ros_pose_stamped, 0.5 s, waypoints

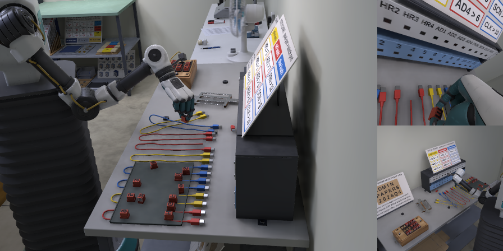R 507 -321 963, 0 0 -100, 51 -86 0, 7, tips 15 32 124, 15 62 126, 7 45 63, -10 42 56, -22 42 51. Base. Camera 274 -1480 1570, 18 86 -48, 97 -24 -7
pose: {position: {x: 0.5068, y: -0.3213, z: 0.9632}, orientation: {x: -0.965, y: -0.262, z: 0.001, w: 0.002}}
gripper: {position: 0.0066}
thumb: {thumb_x: 0.0150, thumb_y: 0.0317, thumb_z: 0.1243}
index: {index_x: 0.0153, index_y: 0.0617, index_z: 0.1256}
middle: {middle_x: 0.0067, middle_y: 0.0449, middle_z: 0.0627}
ring: {ring_x: -0.0099, ring_y: 0.0423, ring_z: 0.0560}
little: {little_x: -0.0219, little_y: 0.0420, little_z: 0.0511}
base: {forward: 0.0000, left: 0.0000, turn_left: 0.000}

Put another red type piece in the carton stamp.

pose: {position: {x: 0.5067, y: -0.3208, z: 0.9634}, orientation: {x: -0.965, y: -0.262, z: 0.001, w: 0.002}}
gripper: {position: 0.0000}
thumb: {thumb_x: 0.0157, thumb_y: 0.0400, thumb_z: 0.1216}
index: {index_x: 0.0168, index_y: 0.0533, index_z: 0.1228}
middle: {middle_x: 0.0066, middle_y: 0.0451, middle_z: 0.0634}
ring: {ring_x: -0.0100, ring_y: 0.0417, ring_z: 0.0563}
little: {little_x: -0.0216, little_y: 0.0421, little_z: 0.0512}
base: {forward: 0.0367, left: 0.1111, turn_left: 0.297}
